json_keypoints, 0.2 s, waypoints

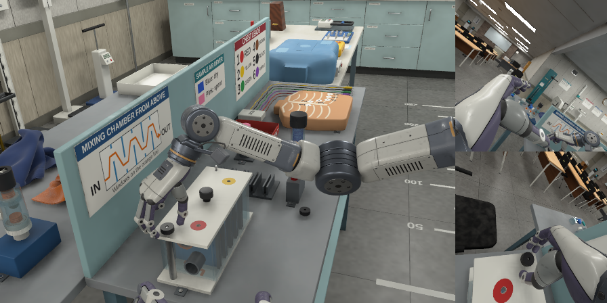R 721 -171 150, 0 -1 -100, 76 65 -1, 44, tips 15 17 124, 23 76 125, 6 76 125, -10 40 66, -21 39 59. L 563 233 368, 35 -94 -4, -90 -32 -31, 96, tips 15 12 123, 21 -106 124, 4 -106 125, -13 -107 122, -28 -104 102. Base. Camera 501 525 674, 11 -89 -45, -99 -10 -4
{"right": {"points": [720.7, -169.9, 270.1, 696.1, -191.7, 150.3, 745.0, -150.2, 149.9], "thumb": [15.1, 16.8, 124.0], "index": [23.5, 76.0, 125.4], "middle": [6.4, 76.0, 124.9], "ring": [-10.2, 39.9, 65.8], "little": [-21.0, 39.4, 59.4]}, "left": {"points": [521.1, 345.2, 372.1, 511.1, 214.2, 349.9, 614.9, 251.5, 385.7], "thumb": [15.0, 12.0, 123.1], "index": [21.1, -105.6, 124.2], "middle": [4.0, -106.2, 125.3], "ring": [-12.6, -106.9, 121.5], "little": [-28.1, -104.4, 102.2]}, "base": [0.0, 0.0, 0.000]}

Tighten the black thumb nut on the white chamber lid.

{"right": {"points": [720.3, -169.7, 271.0, 706.6, -198.3, 150.9, 735.4, -141.1, 151.1], "thumb": [15.0, 16.6, 124.1], "index": [23.6, 75.2, 125.4], "middle": [6.4, 76.1, 124.9], "ring": [-10.2, 39.8, 65.7], "little": [-21.1, 39.3, 58.9]}, "left": {"points": [521.3, 345.7, 371.7, 511.3, 214.7, 349.7, 615.1, 252.0, 385.4]}, "base": [0.0, -0.1, 0.000]}
